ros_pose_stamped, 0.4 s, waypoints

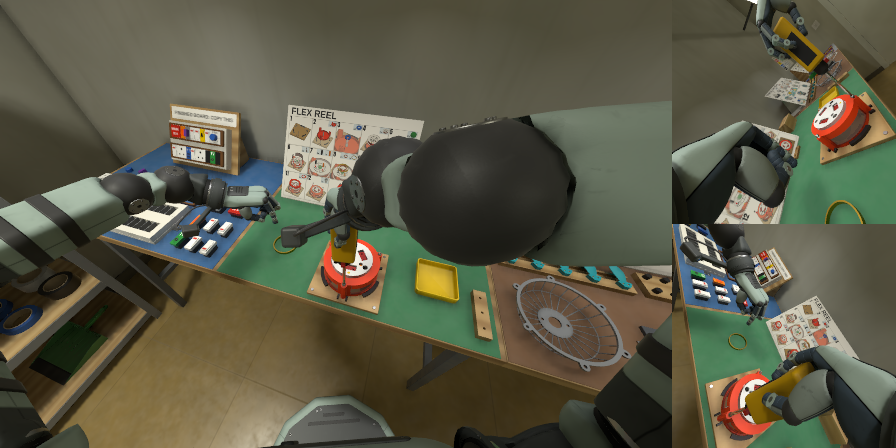R 374 -20 243, 3 6 -100, 99 15 4, 24, tips 16 22 103, 22 51 103, 0 68 105, -12 63 102. L 511 121 146, 7 -42 -91, -14 89 -42, 0, tips 17 -37 67, 15 -40 104, 5 -37 62, -9 -34 55. Base. Camera 133 -3 520, 69 -4 -72, -6 -100 0
right_pose: {position: {x: 0.3742, y: -0.0203, z: 0.2427}, orientation: {x: -0.651, y: -0.758, z: -0.033, w: 0.011}}
right_gripper: {position: 0.0244}
right_thumb: {thumb_x: 0.0156, thumb_y: 0.0224, thumb_z: 0.1029}
right_index: {index_x: 0.0217, index_y: 0.0512, index_z: 0.1031}
right_middle: {middle_x: -0.0004, middle_y: 0.0676, middle_z: 0.1052}
right_ring: {ring_x: -0.0122, ring_y: 0.0633, ring_z: 0.1024}
left_pose: {position: {x: 0.5107, y: 0.1209, z: 0.1461}, orientation: {x: -0.078, y: 0.973, z: -0.217, w: 0.019}}
left_gripper: {position: 0.0000}
left_thumb: {thumb_x: 0.0174, thumb_y: -0.0369, thumb_z: 0.0674}
left_index: {index_x: 0.0148, index_y: -0.0401, index_z: 0.1043}
left_middle: {middle_x: 0.0049, middle_y: -0.0366, middle_z: 0.0625}
left_ring: {ring_x: -0.0085, ring_y: -0.0336, ring_z: 0.0552}
base: {forward: 0.0000, left: 0.0000, turn_left: 0.000}

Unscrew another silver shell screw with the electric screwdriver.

right_pose: {position: {x: 0.3731, y: -0.0211, z: 0.2353}, orientation: {x: -0.652, y: -0.758, z: -0.030, w: 0.012}}
right_gripper: {position: 0.0090}
right_thumb: {thumb_x: 0.0189, thumb_y: 0.0624, thumb_z: 0.0800}
right_index: {index_x: 0.0172, index_y: 0.0337, index_z: 0.0952}
right_middle: {middle_x: 0.0034, middle_y: 0.0457, middle_z: 0.0992}
right_ring: {ring_x: -0.0106, ring_y: 0.0550, ring_z: 0.1008}
left_pose: {position: {x: 0.5110, y: 0.1210, z: 0.1457}, orientation: {x: -0.076, y: 0.972, z: -0.223, w: 0.016}}
left_thumb: {thumb_x: 0.0174, thumb_y: -0.0370, thumb_z: 0.0671}
left_index: {index_x: 0.0144, index_y: -0.0409, index_z: 0.1048}
left_middle: {middle_x: 0.0049, middle_y: -0.0362, middle_z: 0.0629}
left_ring: {ring_x: -0.0086, ring_y: -0.0336, ring_z: 0.0551}
base: {forward: -0.0001, left: 0.0002, turn_left: 0.001}
